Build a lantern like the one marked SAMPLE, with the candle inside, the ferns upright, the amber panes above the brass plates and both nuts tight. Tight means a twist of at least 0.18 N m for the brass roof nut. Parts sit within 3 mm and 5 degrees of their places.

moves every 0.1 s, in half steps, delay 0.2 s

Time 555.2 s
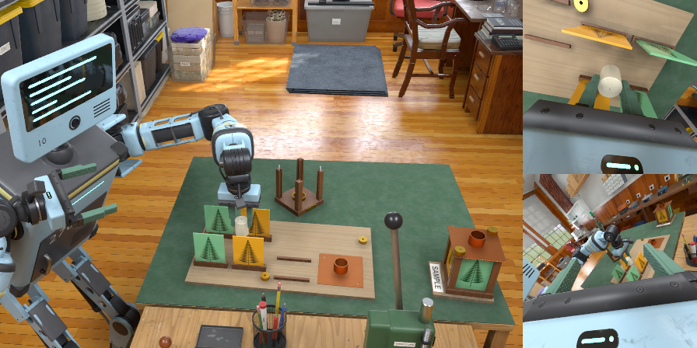C533 R412653477582506557552535422110e342712407 L481722535501600505401500513036e459677606

L540446563500478500500e485458536
L551464580500472500500
L558484589500470502500
L560494589500468500500
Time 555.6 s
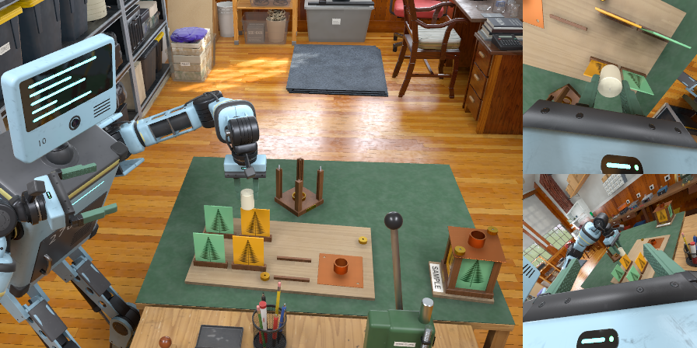C533 R412653476582506557552535422110e342712407 L488707546500600505400500499036e456670612

L558500589502468500500
L558500587500468498500
L558500587500468498500
L558500589500468500500
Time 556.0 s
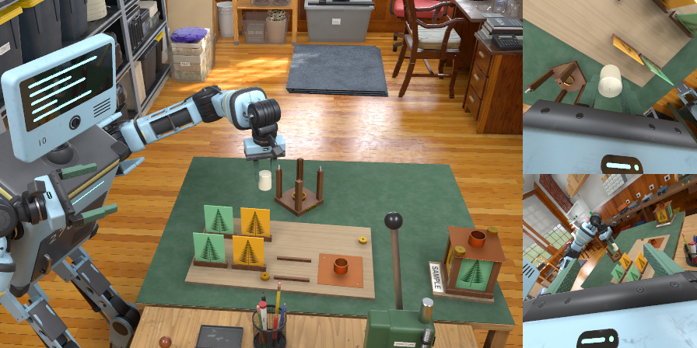C533 R412653477582506557552535422110e342712407 L501706565498600505403499475036e455672621

L558500589500468500500
L558500589502468500500
L553500580502472498500e499492496
L549500571500474498500
